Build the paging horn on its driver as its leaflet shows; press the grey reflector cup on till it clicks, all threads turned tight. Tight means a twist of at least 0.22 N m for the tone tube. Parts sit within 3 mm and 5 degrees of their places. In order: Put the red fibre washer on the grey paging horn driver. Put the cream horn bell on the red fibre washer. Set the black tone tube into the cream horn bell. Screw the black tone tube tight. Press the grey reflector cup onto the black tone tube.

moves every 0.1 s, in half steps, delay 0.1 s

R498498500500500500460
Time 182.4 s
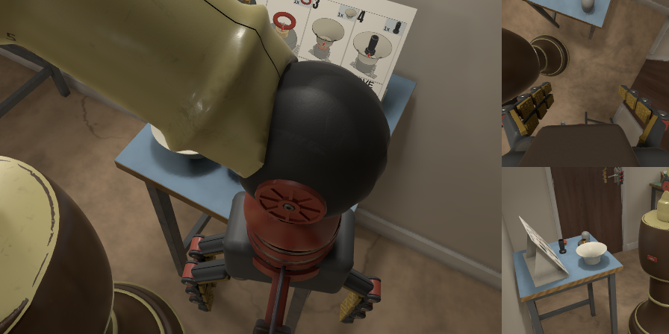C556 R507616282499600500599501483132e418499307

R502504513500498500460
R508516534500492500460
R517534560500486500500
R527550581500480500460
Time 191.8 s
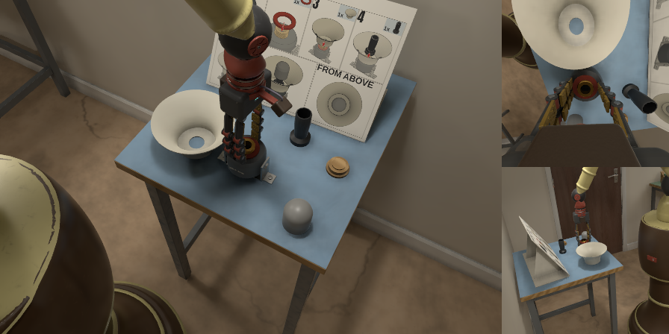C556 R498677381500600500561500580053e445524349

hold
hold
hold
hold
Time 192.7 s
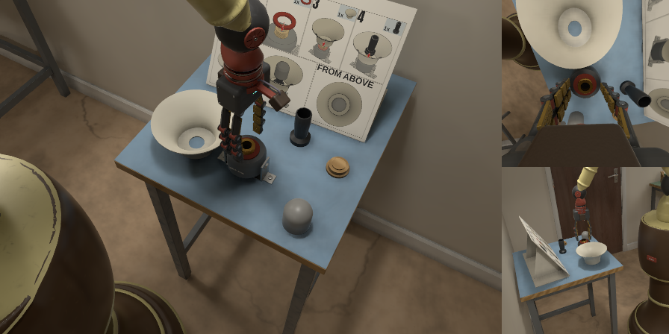C556 R497672381503600501563497577066e442521348

R435446512511528478500
R429460519511528478500
R431472521510528480500
R432478523510530480500
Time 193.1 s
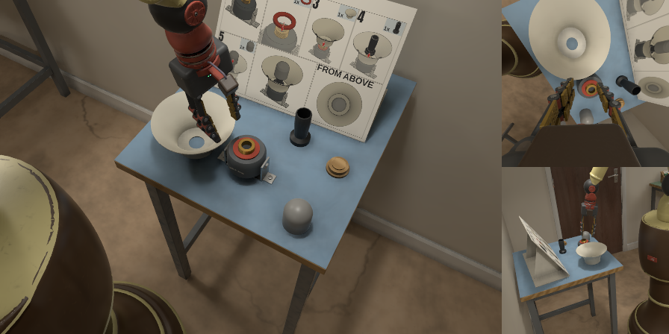C556 R484662384519598506575482564044e425511342

R433482521510530480500
R431484521510530480500
R433486519511528478500
R434490524512530478500
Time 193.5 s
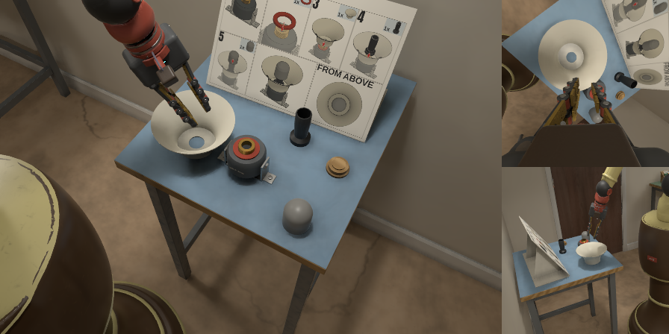C556 R471659389535593507582466546026e407512336

R434496524512530478500
R434500524512530478500
R434504524512530478500
R432510523512530480500e482534511
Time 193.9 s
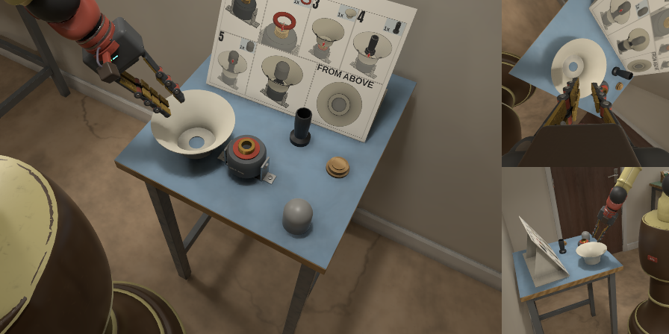C556 R458659393551586505582449526026e394521328

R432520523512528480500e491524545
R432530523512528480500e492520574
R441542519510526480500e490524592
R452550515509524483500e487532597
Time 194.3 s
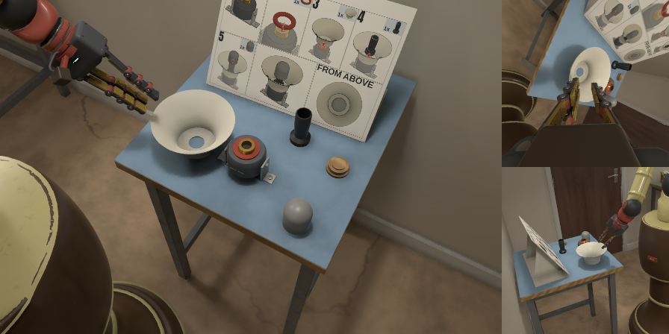C556 R445664399565576499576436506026e392527334

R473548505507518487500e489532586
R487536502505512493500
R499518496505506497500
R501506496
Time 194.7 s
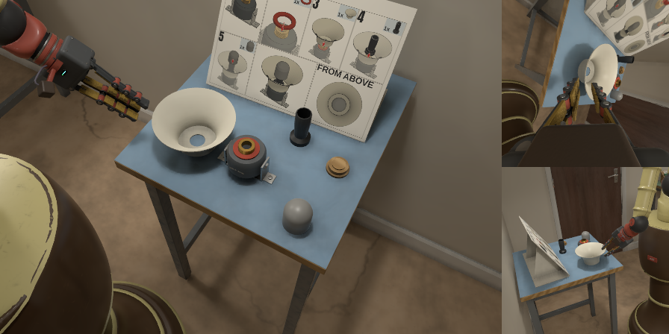C556 R440672401571570494570429495026e389533351

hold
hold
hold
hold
